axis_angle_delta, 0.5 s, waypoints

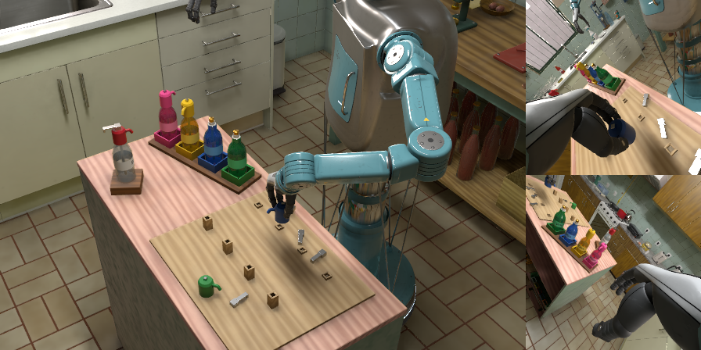R 462 -418 1163, 0 0 -100, 76 65 0, 67, tips 15 5 124, 21 88 125, 4 87 125. L 400 400 1027, -1 1 -100, -26 96 1, 30, tips 15 -22 124, 24 -67 126, 7 -67 125. Base. Camera 701 1539 2098, -17 -75 -63, -98 22 0

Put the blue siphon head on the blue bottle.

right position: 0.0 0.0 0.0; gripper: 6.7; thumb: 0.0 0.0 0.0; index: 0.0 0.1 0.0; middle: 0.0 0.0 0.0
left position: 3.6 -11.8 3.3; rotation: -0.01 -0.03 1.00 22.2; gripper: 1.6; thumb: 0.1 -1.0 -0.2; index: -0.1 0.7 -0.2; middle: 0.0 0.2 -0.1
base: 0.0 -0.1 0.0
